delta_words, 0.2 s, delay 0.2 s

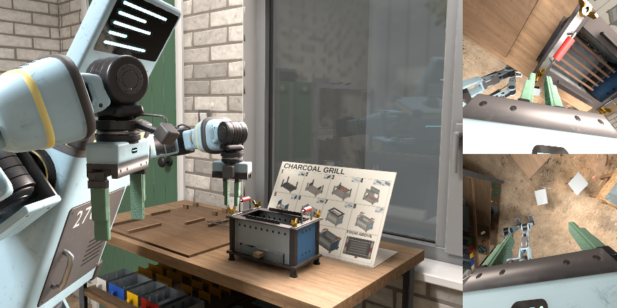R -165 177 683, 1 100 0, -20 0 -98, 110. L 1 300 1384, -1 100 1, 95 1 -32, 19. Base. Camera 482, 0 11 99, 100 0 0

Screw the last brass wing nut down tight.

R right 0 L left 15 down 2 away 14 close 19 B500500500
